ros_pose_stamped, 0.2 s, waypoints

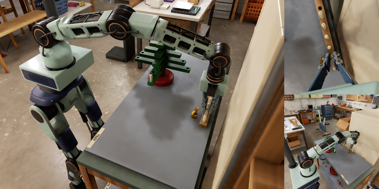R 718 106 69, 0 14 -99, 100 3 1, 12. Base. Camera 750 -615 707, -33 69 -64, 91 42 -1
pose: {position: {x: 0.7178, y: 0.1059, z: 0.0693}, orientation: {x: -0.696, y: -0.715, z: -0.053, w: 0.049}}
gripper: {position: 0.0118}
base: {forward: 0.0000, left: 0.0000, turn_left: 0.000}

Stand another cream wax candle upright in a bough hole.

pose: {position: {x: 0.7178, y: 0.1059, z: 0.0718}, orientation: {x: -0.696, y: -0.714, z: -0.053, w: 0.049}}
gripper: {position: 0.0089}
base: {forward: 0.0001, left: 0.0002, turn_left: 0.000}
